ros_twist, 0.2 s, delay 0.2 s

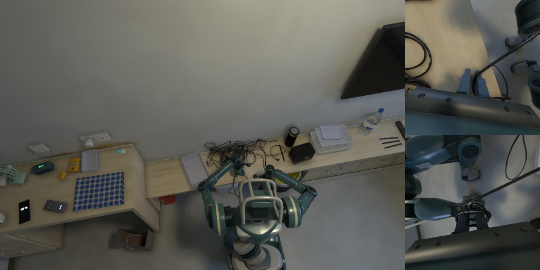R 276 -113 70, -47 31 -82, 88 15 -45, 14. L 457 -19 16, -16 -31 -94, -89 46 0, 12. Base. Camera -318 226 1998, 51 2 -86, -8 -99 -7

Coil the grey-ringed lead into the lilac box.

right_twist: {linear: {x: 0.077, y: 0.230, z: 0.197}, angular: {x: 1.25, y: -0.05, z: -0.44}}
right_gripper: {position: 0.000}
left_twist: {linear: {x: 0.008, y: 0.012, z: 0.003}, angular: {x: -1.03, y: 0.55, z: 0.00}}
left_gripper: {position: 0.011}
cmd_vel: {linear: {x: 0.000, y: 0.000}, angular: {z: 0.00}}
